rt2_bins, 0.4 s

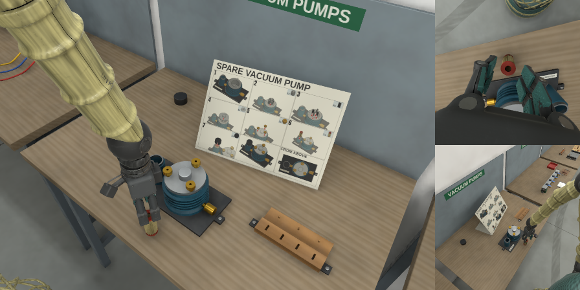R 498 -336 992, -1 -1 -100, 49 87 -1, 52. Base. Camera 237 -739 1653, 58 42 -70, 60 -80 2

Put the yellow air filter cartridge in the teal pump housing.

0 129 129 117 128 128 128 137 128 128 128
